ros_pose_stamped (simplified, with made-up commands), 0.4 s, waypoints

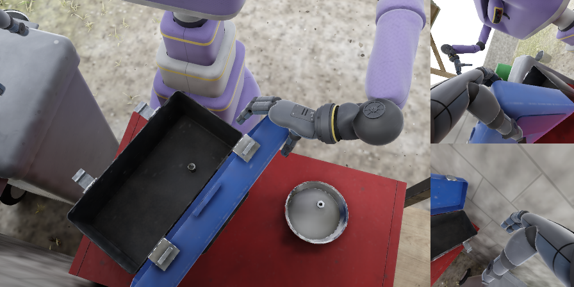R 570 -52 474, 0 0 -100, 100 0 0, 83, tips 17 -11 104, 26 92 107, 7 92 107. L 515 351 298, 35 -43 -83, 33 89 -33, 83, tips 16 12 104, 26 -92 107, 7 -92 107. Camera 778 362 954, -31 -14 -94, -29 96 -4
right_pose: {position: {x: 0.5703, y: -0.0518, z: 0.4735}, orientation: {x: -0.707, y: -0.707, z: 0.002, w: 0.000}}
right_gripper: {position: 0.0826}
right_thumb: {thumb_x: 0.0167, thumb_y: -0.0108, thumb_z: 0.1042}
right_index: {index_x: 0.0263, index_y: 0.0917, index_z: 0.1066}
right_middle: {middle_x: 0.0072, middle_y: 0.0917, middle_z: 0.1066}
left_pose: {position: {x: 0.5155, y: 0.3513, z: 0.2976}, orientation: {x: 0.129, y: 0.948, z: -0.200, w: 0.211}}
left_gripper: {position: 0.0826}
left_thumb: {thumb_x: 0.0164, thumb_y: 0.0115, thumb_z: 0.1037}
left_index: {index_x: 0.0263, index_y: -0.0921, index_z: 0.1066}
left_middle: {middle_x: 0.0072, middle_y: -0.0921, middle_z: 0.1066}

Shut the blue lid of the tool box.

right_pose: {position: {x: 0.5697, y: -0.0523, z: 0.4738}, orientation: {x: -0.707, y: -0.707, z: 0.001, w: 0.000}}
left_pose: {position: {x: 0.4976, y: 0.3038, z: 0.3030}, orientation: {x: 0.155, y: 0.957, z: -0.100, w: 0.226}}
left_thumb: {thumb_x: 0.0165, thumb_y: 0.0109, thumb_z: 0.1039}
left_index: {index_x: 0.0263, index_y: -0.0916, index_z: 0.1066}
left_middle: {middle_x: 0.0072, middle_y: -0.0916, middle_z: 0.1066}
